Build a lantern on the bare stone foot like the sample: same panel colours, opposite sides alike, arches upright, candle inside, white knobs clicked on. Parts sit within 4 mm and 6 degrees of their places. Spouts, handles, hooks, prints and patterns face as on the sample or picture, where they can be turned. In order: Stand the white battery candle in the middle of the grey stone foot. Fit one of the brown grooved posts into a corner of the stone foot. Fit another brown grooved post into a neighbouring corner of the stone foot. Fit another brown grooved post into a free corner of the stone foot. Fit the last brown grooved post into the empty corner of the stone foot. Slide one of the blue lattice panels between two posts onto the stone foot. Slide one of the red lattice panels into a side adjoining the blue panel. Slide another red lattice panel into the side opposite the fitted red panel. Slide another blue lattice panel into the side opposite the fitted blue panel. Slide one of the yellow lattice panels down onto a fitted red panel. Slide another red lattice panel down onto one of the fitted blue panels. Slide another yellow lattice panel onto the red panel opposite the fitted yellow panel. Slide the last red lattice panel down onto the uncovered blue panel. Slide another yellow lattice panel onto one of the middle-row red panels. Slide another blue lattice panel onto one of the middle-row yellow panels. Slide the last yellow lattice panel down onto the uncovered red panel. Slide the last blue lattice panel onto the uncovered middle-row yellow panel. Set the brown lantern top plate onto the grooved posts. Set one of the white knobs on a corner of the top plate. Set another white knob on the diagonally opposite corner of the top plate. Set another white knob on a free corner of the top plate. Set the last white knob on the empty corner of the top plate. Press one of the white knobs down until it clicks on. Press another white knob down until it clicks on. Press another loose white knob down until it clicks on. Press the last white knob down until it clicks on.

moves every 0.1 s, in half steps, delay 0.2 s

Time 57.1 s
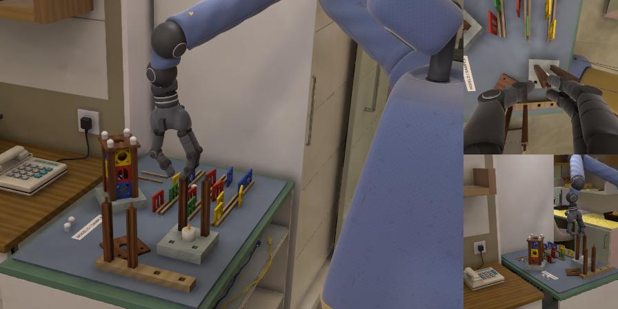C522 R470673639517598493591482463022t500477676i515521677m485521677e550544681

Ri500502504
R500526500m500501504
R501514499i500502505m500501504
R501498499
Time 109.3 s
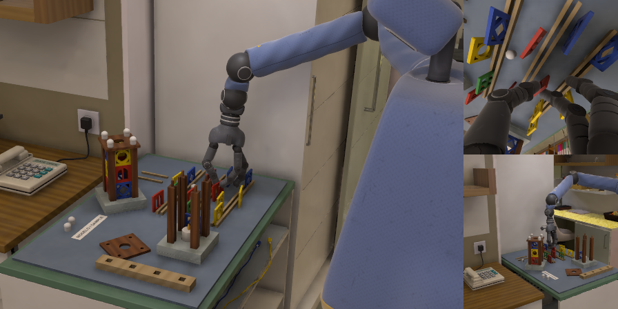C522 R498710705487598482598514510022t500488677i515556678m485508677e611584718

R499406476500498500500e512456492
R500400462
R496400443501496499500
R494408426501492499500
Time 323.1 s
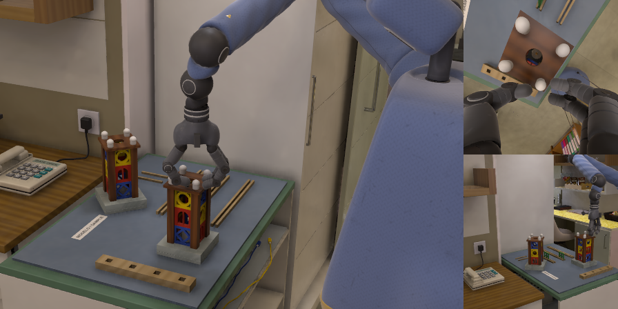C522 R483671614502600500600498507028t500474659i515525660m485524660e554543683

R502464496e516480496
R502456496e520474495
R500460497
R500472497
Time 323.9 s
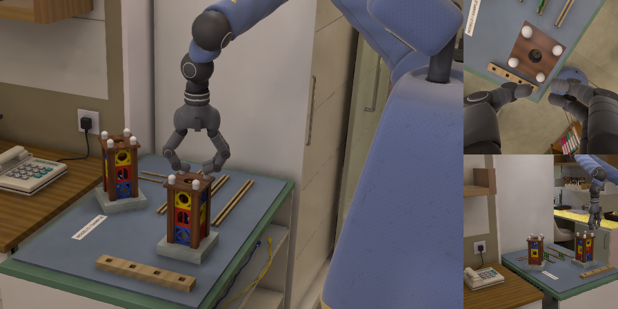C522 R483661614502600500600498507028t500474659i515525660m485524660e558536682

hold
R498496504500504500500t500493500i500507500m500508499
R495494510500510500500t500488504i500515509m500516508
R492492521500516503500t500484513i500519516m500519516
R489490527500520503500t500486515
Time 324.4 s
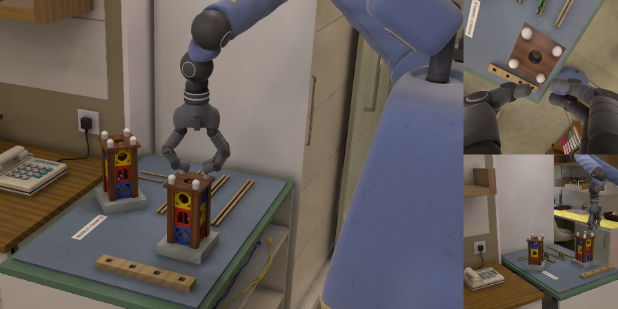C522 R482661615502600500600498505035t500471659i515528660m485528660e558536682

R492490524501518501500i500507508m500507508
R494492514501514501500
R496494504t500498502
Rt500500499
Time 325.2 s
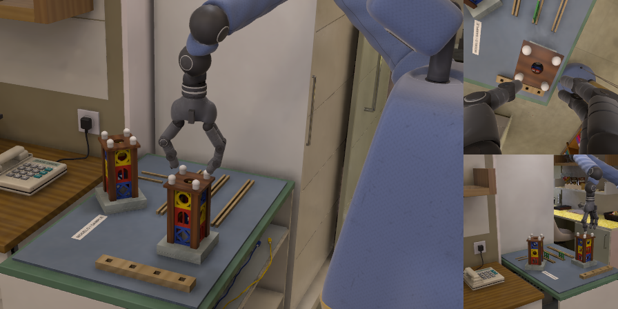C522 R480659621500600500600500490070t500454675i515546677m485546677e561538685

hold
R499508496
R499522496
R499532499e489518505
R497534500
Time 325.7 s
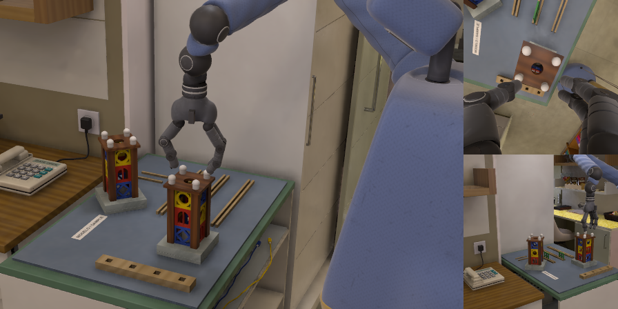C522 R480659621500600500600500490071t500453675i515546677m485546677e561538685

R499530499
R503534497t500500501
R504532499t500500502
Rt500500503
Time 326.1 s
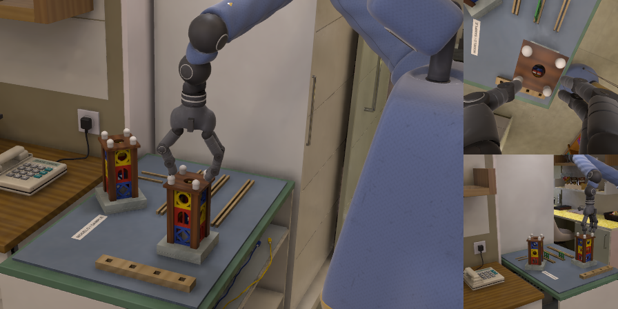C522 R479665621498600500600502490070t500453674i515546677m485546677e560540686

hold
hold
Rt500500503
hold
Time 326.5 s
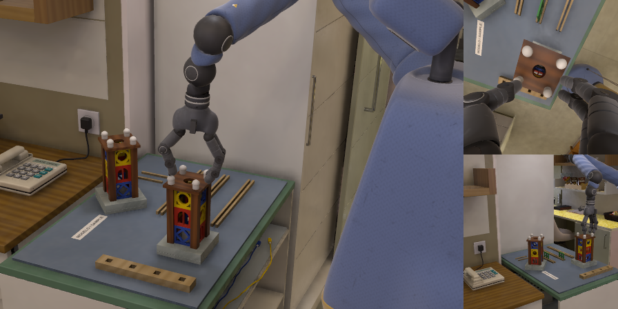C522 R479665621494600500599506490070t500453674i515546677m485546677e561541687

Rt500499504
hold
hold
R503520497
R503510497
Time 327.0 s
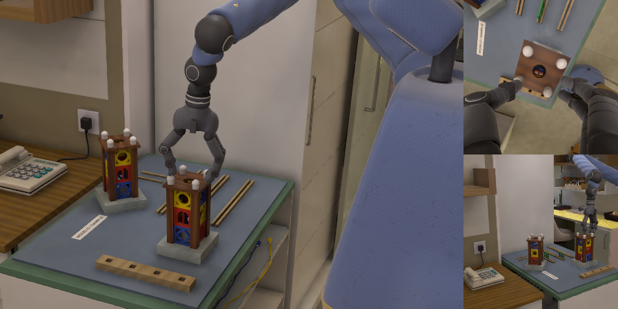C522 R479665621493600501599507490070t500453676i515546677m485546677e561541687

R504494496
R509482495
R520480489
R535484481t500500498e510486499
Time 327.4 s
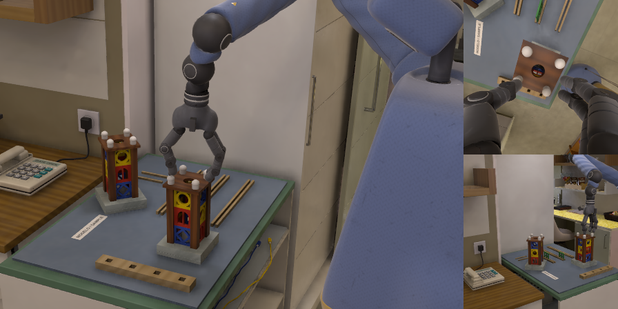C522 R480664622497600500599503490071t500452678i515546677m485546677e561541687

R553492475e518490505
R562498472t500500498e521496511
R555502476e519502512
R537508481
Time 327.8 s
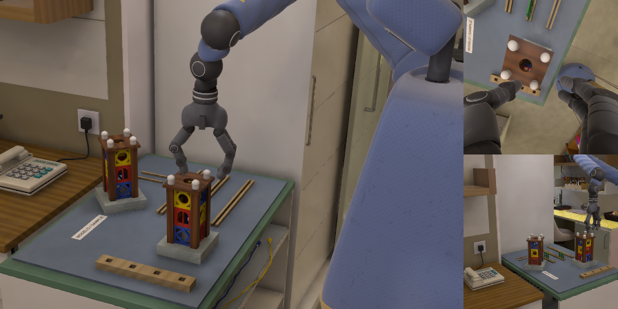C522 R488662618499600500600501490071t500453676i515546677m485546677e563538686

R519520488
R506528495
R502528496
R503532497
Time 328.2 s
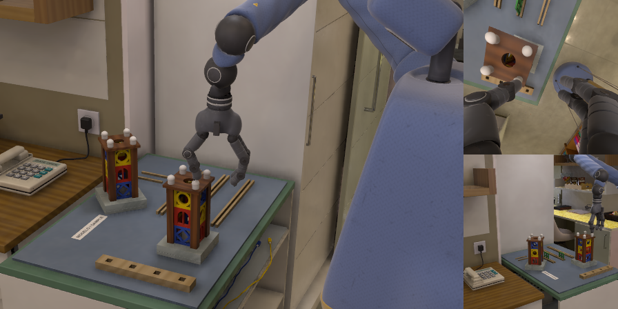C522 R495664615500600500600500490071t500453676i515546677m485546677e566538688

R503532497t500500501
Rt500501502
hold
hold
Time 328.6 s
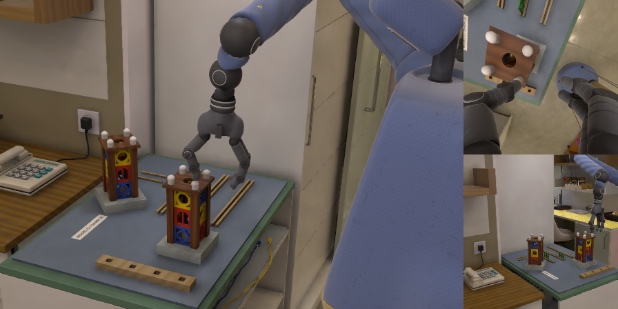C522 R495665615495600501599505490071t500452674i515546677m485546677e566540689

Rt500501503
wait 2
R504530499499500484500t500500503
R504532499
R504534499
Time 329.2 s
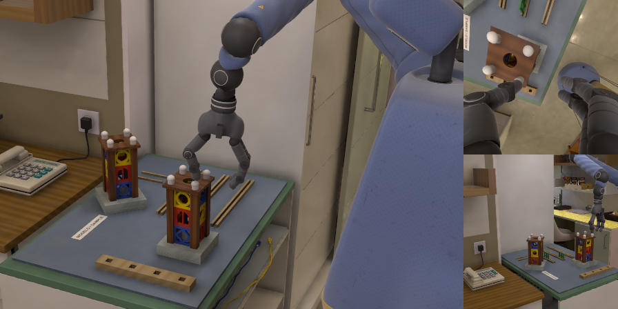C522 R494665615493600501599507490070t500453674i515546677m485546677e567540690

Rt500499503
hold
hold
R504522499t500499503
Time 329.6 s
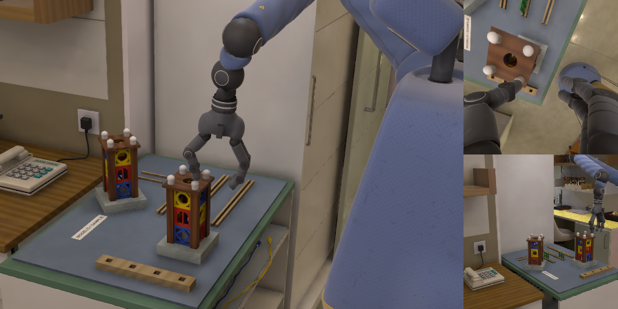C522 R494665615492600501599508490070t500454675i515546677m485546677e567541690

R504510499
R503496497e485492487
R503482500e495484489
R509480513e510488499
R517484530t500500499
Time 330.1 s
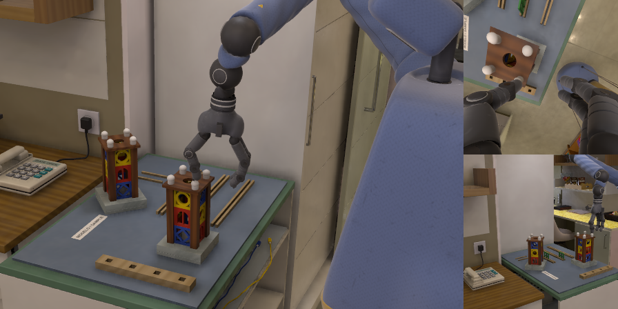C522 R495665615495600500599505490071t500453677i515546677m485546677e567539689

R524492549t500500498
R526498560
R522504553
R516510534t500500499
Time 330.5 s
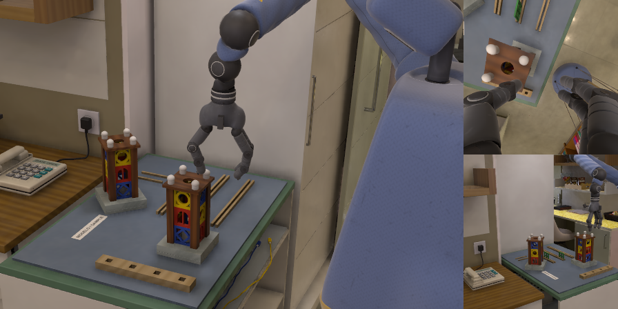C522 R498662622500600500600500490071t500453677i515546677m485546677e573538691

R507520513e508512512
R501530501e493516507
R502532496e490520507
R504538499t500500501
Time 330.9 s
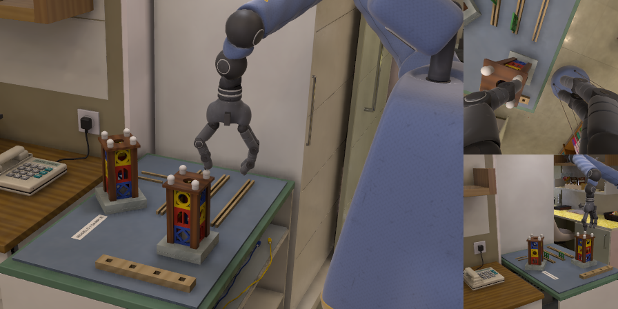C522 R501664630500600499600500490071t500453675i515546677m485546677e580541696

hold
Rt500500503
R503532497
Rt500499504
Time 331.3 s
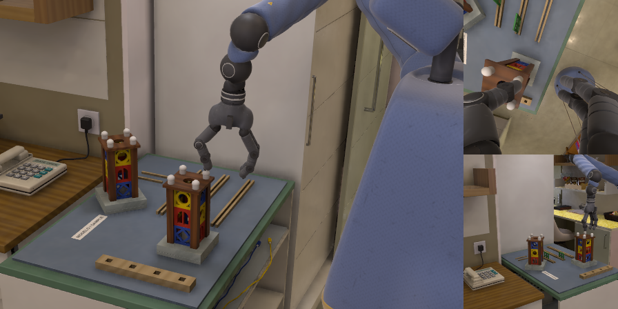C522 R501666631495600501599505490070t500453673i515546677m485546677e582542697

Rt500499504
Rt500499504
hold
hold
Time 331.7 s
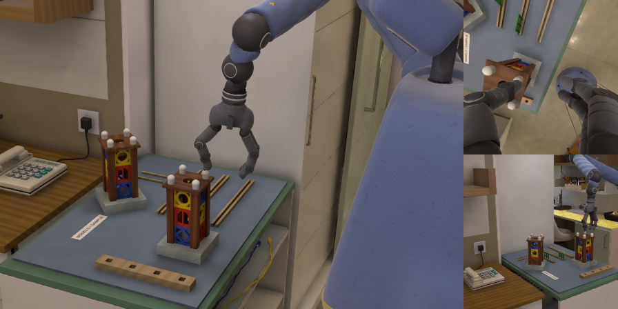C522 R501665631493600501599507490070t500453674i515546677m485546677e582543698

R503522497t500499503
R504510496
R502494496
R499482496
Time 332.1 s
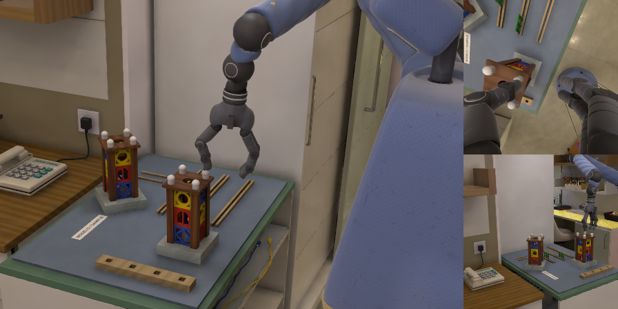C522 R501665631493600501599507490071t500453675i515546677m485546677e583542698

R484480501
R467482509t500501499e478490488
R450492517t500501498e471496489
R438498522e466504490
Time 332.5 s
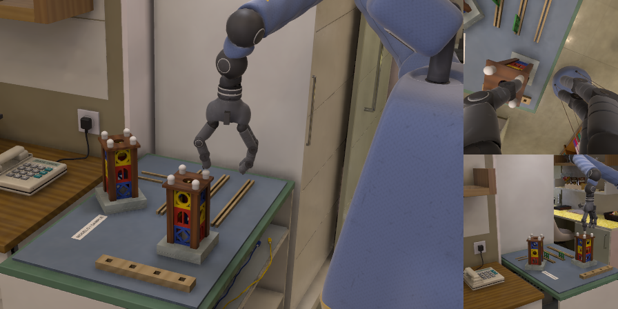C522 R500663631499600500600501490071t500452678i515546677m485546677e581541696

R447506520e469510493
R463512513
R483520505
R496528498
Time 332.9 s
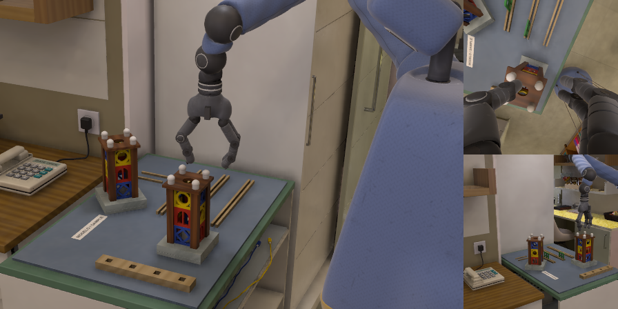C522 R488662636501600500600499490070t500453676i515546677m485546677e574540693

R503534497t500499500
R504538499
R504536499t500497501
R504534499t500497502
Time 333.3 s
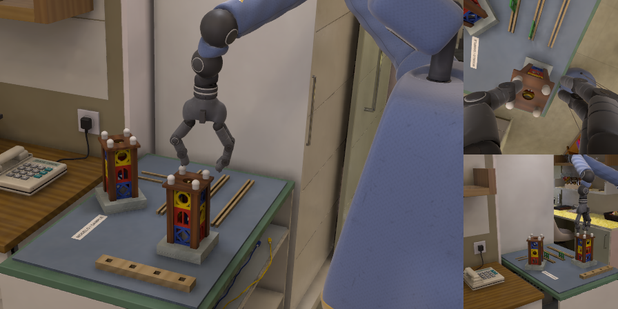C522 R486665637497600500599503490068t500455674i515546677m485546677e572543694

Rt500497503
Rt500497504
hold
Rt500497504
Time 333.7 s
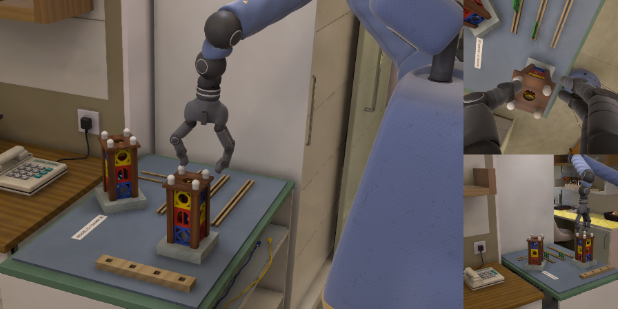C522 R485666637494600501599506490069t500454673i515546677m485546677e574544695

hold
hold
R504524496t500500503
R504512496t500502503
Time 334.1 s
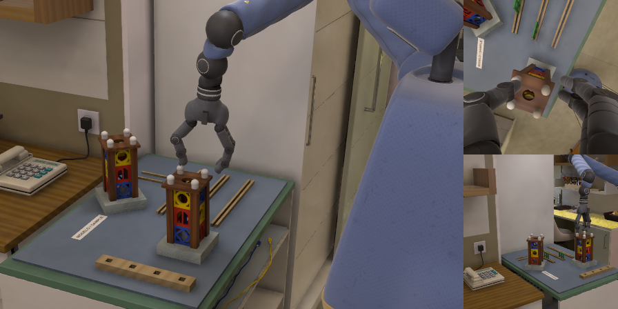C522 R485665637493600501599507490072t500452675i515546677m485546677e575544695

R504498496
R506482497t500503501
R504468504e498478486
R498456516t500501498e509474489
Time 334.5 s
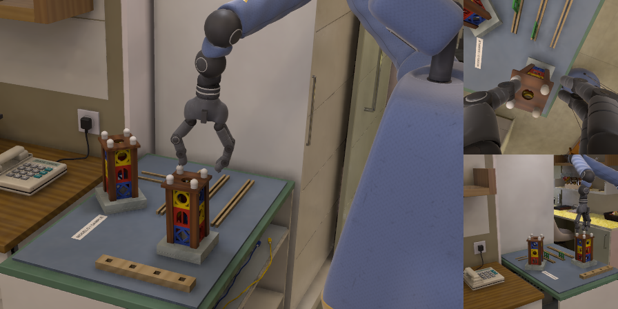C522 R485665637495600500599505490072t500451677i515546677m485546677e574543695

R495454535e520480498
R493458554t500500498
R491462561
R490468553
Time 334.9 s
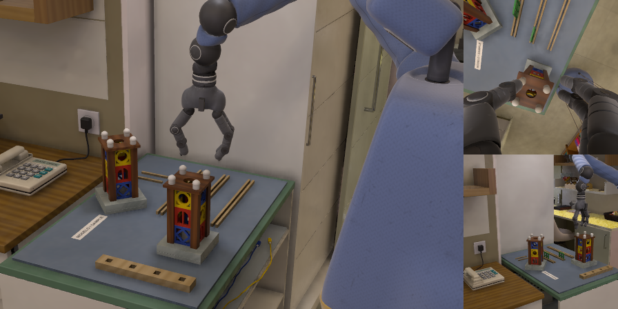C522 R485657641500600500600500490070t500453676i515546677m485546677e576538693

R492476535
R495484521
R497490508
hold
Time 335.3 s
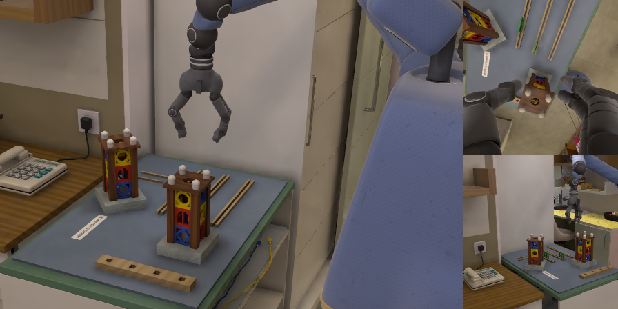C522 R483651653500600499600500490070t500453675i515546677m485546677e581536693

hold
hold
hold
hold
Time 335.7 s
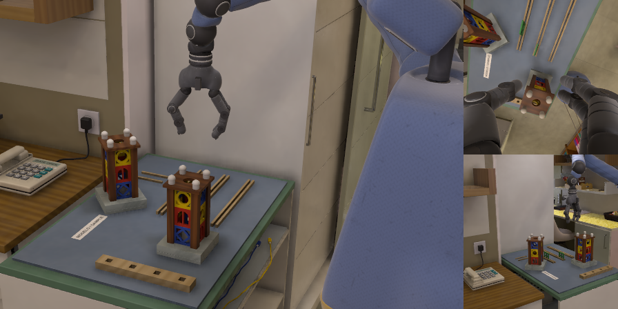C522 R483649655500600500600500490070t500453675i515546677m485546677e581536693

hold
hold
hold
hold
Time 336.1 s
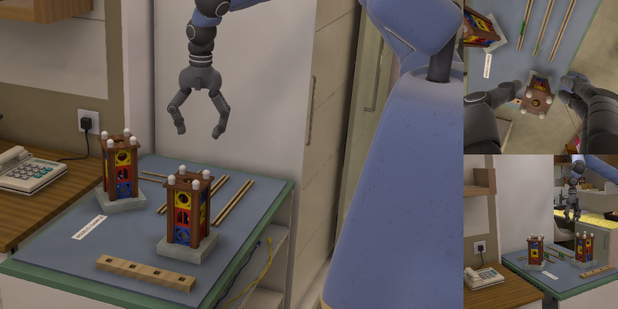C522 R483650655500600500600500490070t500453675i515546677m485546677e581536693

hold
hold
hold
hold
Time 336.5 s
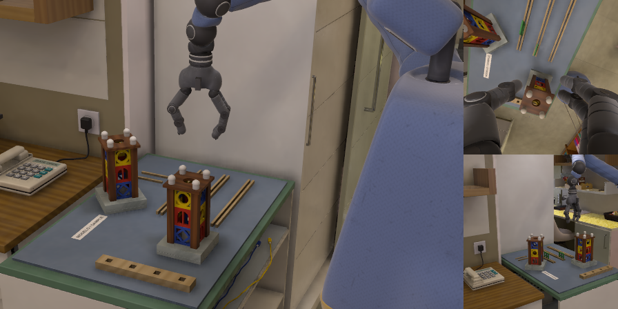C522 R483650655500600500600500490070t500453675i515546677m485546677e581536693

done
